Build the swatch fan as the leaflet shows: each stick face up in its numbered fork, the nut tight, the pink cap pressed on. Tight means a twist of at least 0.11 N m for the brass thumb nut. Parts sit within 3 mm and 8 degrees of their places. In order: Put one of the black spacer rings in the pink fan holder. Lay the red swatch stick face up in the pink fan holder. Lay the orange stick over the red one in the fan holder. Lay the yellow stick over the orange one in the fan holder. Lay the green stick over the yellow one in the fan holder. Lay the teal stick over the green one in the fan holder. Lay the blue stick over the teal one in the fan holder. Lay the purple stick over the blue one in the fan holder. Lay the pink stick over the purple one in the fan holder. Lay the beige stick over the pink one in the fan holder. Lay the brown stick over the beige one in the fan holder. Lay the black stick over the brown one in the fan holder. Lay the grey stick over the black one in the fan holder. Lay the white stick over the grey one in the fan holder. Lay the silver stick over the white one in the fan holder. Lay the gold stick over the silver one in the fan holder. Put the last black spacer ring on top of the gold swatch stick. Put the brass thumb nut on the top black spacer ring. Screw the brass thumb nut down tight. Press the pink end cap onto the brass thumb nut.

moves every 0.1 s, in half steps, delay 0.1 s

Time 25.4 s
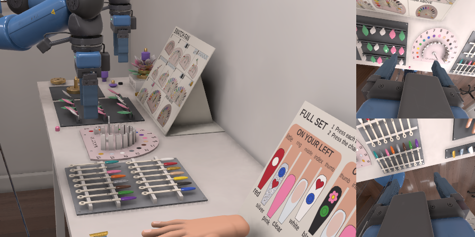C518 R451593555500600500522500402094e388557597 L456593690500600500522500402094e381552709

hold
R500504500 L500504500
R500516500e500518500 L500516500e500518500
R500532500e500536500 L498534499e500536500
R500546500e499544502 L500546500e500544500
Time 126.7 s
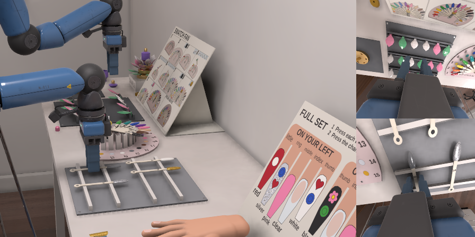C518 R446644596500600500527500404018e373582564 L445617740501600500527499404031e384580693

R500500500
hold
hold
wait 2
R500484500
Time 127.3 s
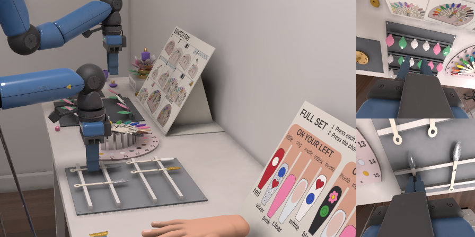C518 R446645596500600500527500404007e373582564 L445617740501600500527499404031e384580693

R500466500
R499444502500502500500
R501426508500506500500
R508428532499520502500
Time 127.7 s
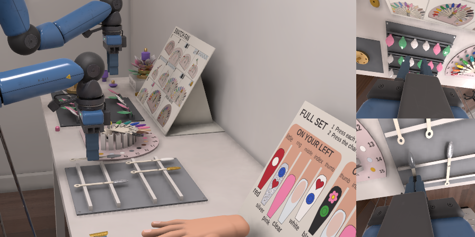C518 R447633597501600500525500403007e374582564 L445617740501600500527499404031e384580693

R517442562499538502500
R524464593500558500500
R528486613502572501500
R530496623502578501500
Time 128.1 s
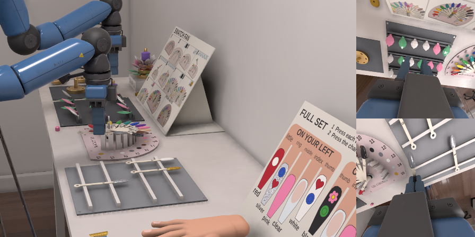C518 R451625615501600499484499401007e388584570 L445617740501600500527500404031e384580693

R530500623502580501500
R526504615503574500500
R523508600501564498500
R517510572501546498500
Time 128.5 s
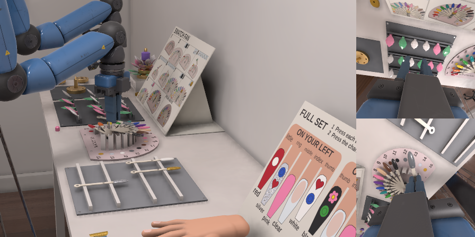C518 R457625640500600499435499424007e402582584 L445617740501600500527499404031e384580693

R511508544503528500500
R507506521502514501500
R502502507500506500500
hold
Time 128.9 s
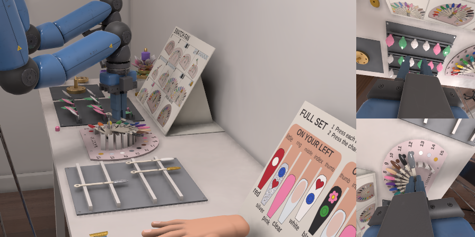C518 R458627646500600499425499434007e406581588 L445617740501600500527499404031e384580693

hold
hold
R500504500
R500508500
R500518500
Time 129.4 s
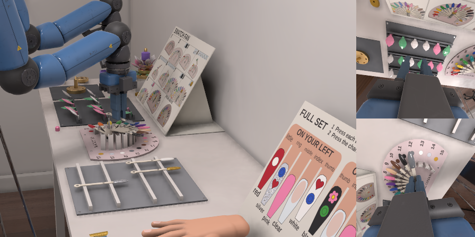C518 R458627646500600499425500434007e405581588 L445617740501600500527499404031e384580693

R500528500
R500532500
R500532500
R500526500
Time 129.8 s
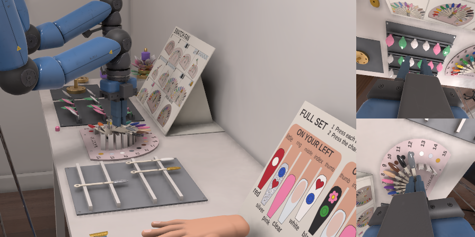C518 R459633646500600499425499434007e405581588 L445617740501600500527499404031e384580693

R498518499501500498513
R500510500
hold
hold
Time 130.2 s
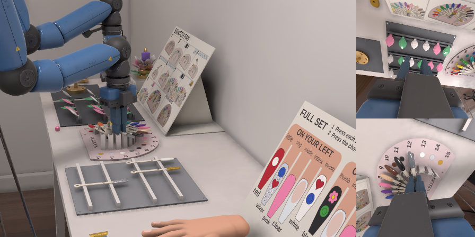C518 R458637646501600500425500434020e405582587 L445617740501600500527499404031e384580693

hold
hold
R500488500
R498472499
R500454500
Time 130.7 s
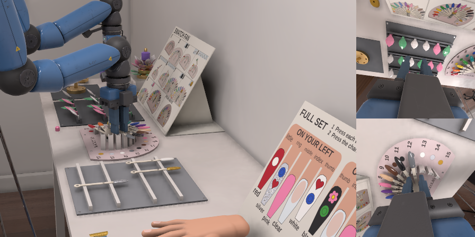C518 R459635646501600500425500434020e405582587 L445617740501600500527499404031e384580693

R500444497499498502500
R508456486499486502500
R519478469500472500500
R535494439500448500500
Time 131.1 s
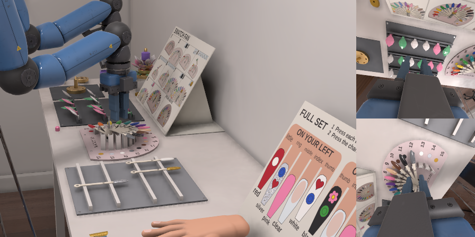C518 R460626644500600500430500428020e405581587 L445617740501600500527499404031e384580693

R550500414500426500500
R557510402500418500500
R557520402500416500500
R553534410498420499500
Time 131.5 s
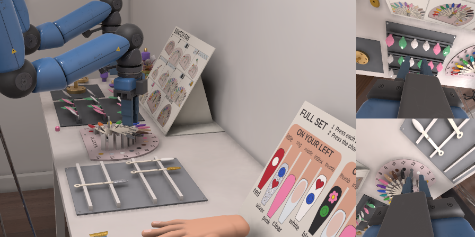C518 R471627626500600501477501403020e406582581 L445617740501600500527499404031e384580693

R546546422498430499500
R532544444497450500500
R519534466498470499500
R510520485498486499500
